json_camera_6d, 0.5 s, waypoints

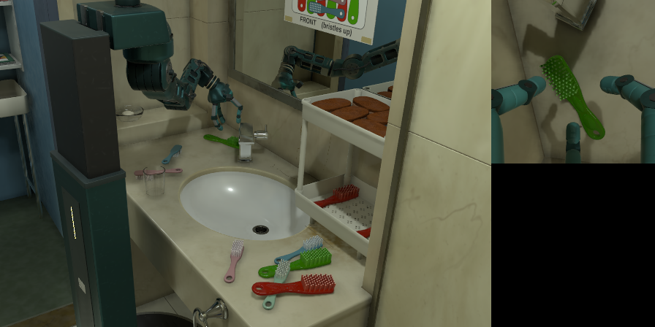R -73 -162 2044, 23 89 41, -97 17 17, 71, tips 0 -44 152, 38 22 152, -38 22 152. Base. Camera 855, 3 -90 -43
{"arm": {"position": [-0.073, -0.162, 2.044], "rotation": [-0.076, 0.431, -0.899, -0.970, 0.175, 0.166], "gripper": 0.071, "thumb": [0.000, -0.044, 0.152], "index": [0.038, 0.022, 0.152], "middle": [-0.038, 0.022, 0.152]}, "base": [0.000, 0.000, 0.000]}

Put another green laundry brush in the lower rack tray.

{"arm": {"position": [-0.073, -0.146, 2.052], "rotation": [-0.077, 0.433, -0.898, -0.970, 0.175, 0.167], "gripper": 0.071, "thumb": [0.000, -0.044, 0.152], "index": [0.037, 0.022, 0.152], "middle": [-0.038, 0.022, 0.152]}, "base": [0.000, 0.000, 0.000]}
